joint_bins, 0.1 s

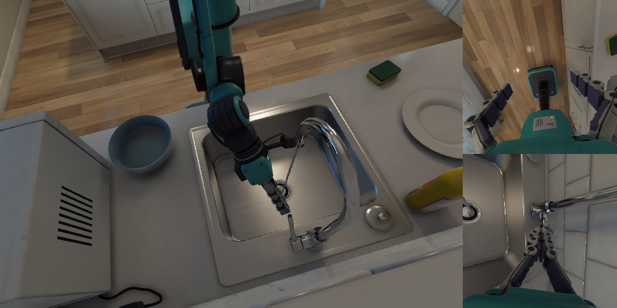R joints 98 48 146 27 57 -99, 30 -868 297, 30 -59 -75, -23 -81 54, 0. L joints -24 35 100 0 90 24, 601 -77 502, 0 0 -100, 0 -100 0, 116. Torso joints 320. Camera -83 -996 862, 5 47 -88, 96 -25 -8

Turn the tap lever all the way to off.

127 129 125 128 128 129 0 128 128 128 128 128 128 255 128
